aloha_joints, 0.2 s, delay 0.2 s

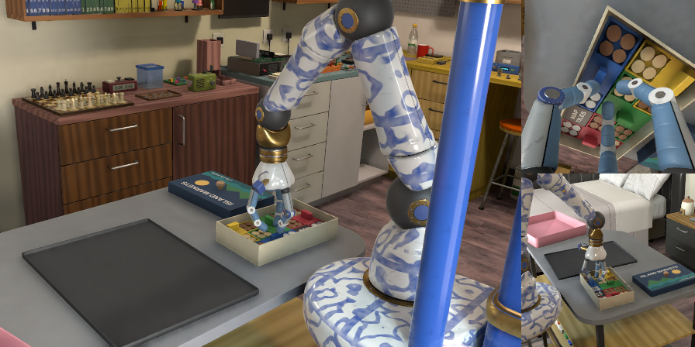R joints -37 17 -40 127 15 45 -6, 389 4 919, -7 0 -100, 99 -13 -7, 25, tips 0 -21 146, 18 10 146, -18 10 146. Torso joints 518. Base. Camera -387 919 1468, 63 -70 -34, -73 -68 5
[-0.638, 0.299, -0.699, 2.218, 0.264, 0.783, -0.107, 0.18, 0.000, -0.021, 0.146, 0.018, 0.010, 0.146, -0.018, 0.010, 0.146, 0.518, 0.000, 0.000, 0.000]

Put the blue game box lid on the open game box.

[-0.660, 0.217, -0.726, 2.156, 0.179, 0.868, -0.080, 0.40, 0.000, -0.036, 0.147, 0.031, 0.018, 0.147, -0.030, 0.018, 0.147, 0.518, 0.000, 0.000, 0.000]
